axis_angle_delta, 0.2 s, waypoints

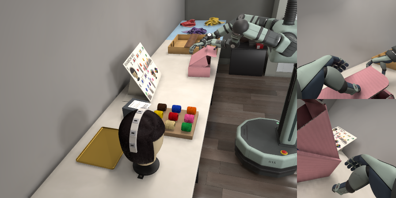R 664 -196 73, 21 49 -85, 70 54 48, 60, tips 12 3 105, 18 76 105, 3 76 106, -10 77 102. L 527 -61 187, 50 -54 -68, -84 -10 -53, 58, tips 13 -4 105, 18 -74 105, 4 -75 105, -11 -75 102. Base. Camera 378 1671 769, 32 -80 -51, -94 -33 -8

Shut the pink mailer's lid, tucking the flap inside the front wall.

right position: 0.0 0.0 0.1; gripper: 6.1; thumb: 0.0 0.0 0.0; index: 0.0 0.0 0.0; ring: 0.0 -0.1 0.0
left position: 0.0 0.0 0.0; gripper: 5.8; thumb: 0.0 0.0 -0.1; index: 0.0 0.0 0.0; middle: 0.0 0.0 0.0; ring: 0.0 0.0 0.0
base: 0.0 0.0 0.0
